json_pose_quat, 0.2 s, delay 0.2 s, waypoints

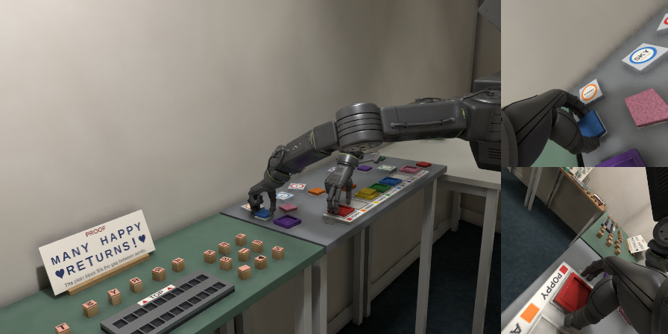R 437 233 36, 0 0 -100, 1 100 0, 66, tips 13 0 105, 20 78 105, 5 78 105, -9 35 50, -18 35 45. L 613 376 24, 0 0 -100, -100 -5 0, 37, tips 13 -14 105, 20 -63 105, 6 -64 105, -8 -35 48, -18 -34 43. Base. Camera -230 1364 555, 64 -71 -29, -75 -66 -5
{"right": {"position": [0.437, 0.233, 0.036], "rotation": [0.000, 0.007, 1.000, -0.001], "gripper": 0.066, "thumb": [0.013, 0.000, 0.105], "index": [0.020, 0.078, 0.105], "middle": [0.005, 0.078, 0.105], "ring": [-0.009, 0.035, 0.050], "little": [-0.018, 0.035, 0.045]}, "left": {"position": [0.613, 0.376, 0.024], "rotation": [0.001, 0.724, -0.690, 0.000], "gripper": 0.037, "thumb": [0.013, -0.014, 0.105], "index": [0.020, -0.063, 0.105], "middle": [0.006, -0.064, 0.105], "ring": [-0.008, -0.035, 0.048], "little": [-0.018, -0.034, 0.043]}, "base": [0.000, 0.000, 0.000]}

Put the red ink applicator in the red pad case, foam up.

{"right": {"position": [0.437, 0.201, 0.058], "rotation": [-0.001, 0.051, 0.999, -0.002], "gripper": 0.064, "thumb": [0.013, 0.003, 0.105], "index": [0.020, 0.075, 0.105], "middle": [0.005, 0.075, 0.105], "ring": [-0.009, 0.034, 0.055], "little": [-0.017, 0.033, 0.050]}, "left": {"position": [0.606, 0.358, 0.053], "rotation": [0.001, 0.721, -0.693, 0.000], "gripper": 0.023, "thumb": [0.014, -0.032, 0.101], "index": [0.019, -0.054, 0.104], "middle": [0.005, -0.054, 0.103], "ring": [-0.008, -0.035, 0.047]}, "base": [0.000, -0.001, 0.001]}
